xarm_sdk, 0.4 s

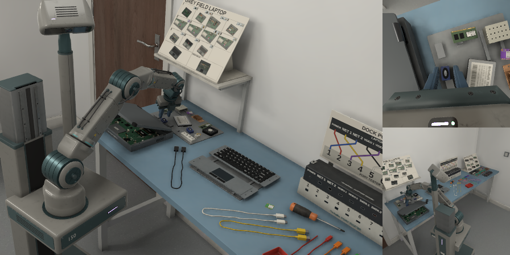R -23 673 43, -34 17 -92, 44 90 0, 32. Base. Camera 1124 -801 1013, -49 73 -48, 80 59 8
arm.set_servo_cartesian([-22.8, 673.0, 43.2, -179.9, -22.5, 153.7])
arm.set_gripper_position(247)
base.move(0.0, 0.0, 0.0)

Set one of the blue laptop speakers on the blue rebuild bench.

arm.set_servo_cartesian([-21.8, 671.8, 20.5, -179.8, -22.5, 154.2])
